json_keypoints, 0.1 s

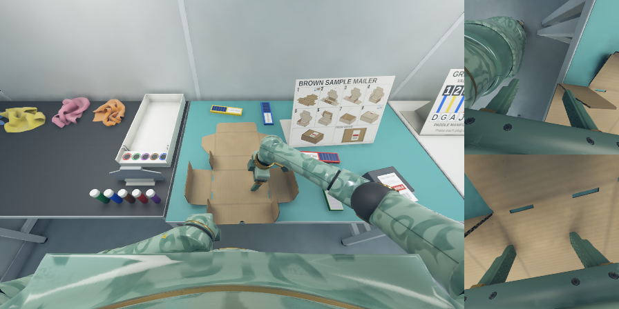R 433 -85 16, 0 20 -98, -100 -2 0, 90. L 206 78 45, 18 0 -98, 98 4 18, 73. Base. Head 0 55. Camera 95 0 667, 58 0 -82, 0 -100 0
{"right": {"points": [432.8, -109.6, 134.0, 487.6, -84.5, 16.6, 378.0, -86.4, 16.3]}, "left": {"points": [184.5, 77.5, 163.4, 252.0, 80.0, 53.9, 160.7, 76.2, 37.0]}, "base": [0.0, 0.0, 0.000], "head": [0.001, 0.960]}

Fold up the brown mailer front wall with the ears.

{"right": {"points": [430.4, -109.8, 123.9, 486.6, -84.7, 7.2, 376.9, -86.2, 5.7]}, "left": {"points": [188.4, 78.5, 163.0, 260.3, 81.2, 54.7, 162.3, 77.0, 35.7]}, "base": [0.0, -0.1, 0.000], "head": [0.003, 0.959]}
